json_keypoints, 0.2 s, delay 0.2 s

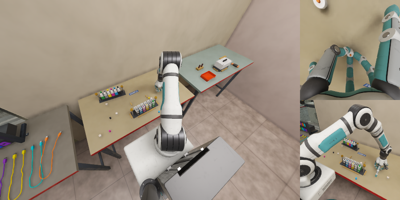R 562 -328 24, 0 0 -100, 32 95 0, 13, tips 0 -12 146, 103 -34 137, 9 13 146, -10 13 146, -103 -34 137. Base. Camera 4 146 861, 49 -31 -82, -53 -85 0
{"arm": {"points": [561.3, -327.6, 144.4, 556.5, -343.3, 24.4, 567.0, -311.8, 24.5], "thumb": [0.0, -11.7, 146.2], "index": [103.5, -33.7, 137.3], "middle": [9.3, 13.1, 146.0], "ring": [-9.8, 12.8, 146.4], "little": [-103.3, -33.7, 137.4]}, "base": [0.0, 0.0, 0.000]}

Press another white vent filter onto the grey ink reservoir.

{"arm": {"points": [551.8, -305.9, 185.7, 549.0, -315.4, 65.6, 555.4, -296.2, 65.7], "thumb": [0.0, 3.8, 136.6], "index": [99.7, -32.0, 139.7], "middle": [0.9, 1.7, 138.2], "ring": [0.2, 0.8, 137.4], "little": [-98.4, -31.8, 141.1]}, "base": [-0.1, 0.0, 0.000]}
